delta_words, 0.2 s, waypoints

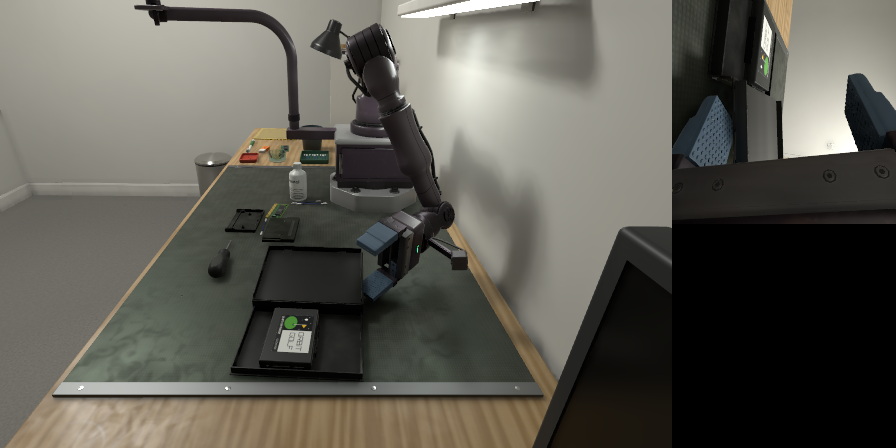R 58 330 496, -71 19 -68, -4 -97 -23, 94. Camera 1147, 1 45 89, 100 -1 0

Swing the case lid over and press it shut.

R right 5 up 9 near 3 tipaway 7 ccw 3 tipleft 5
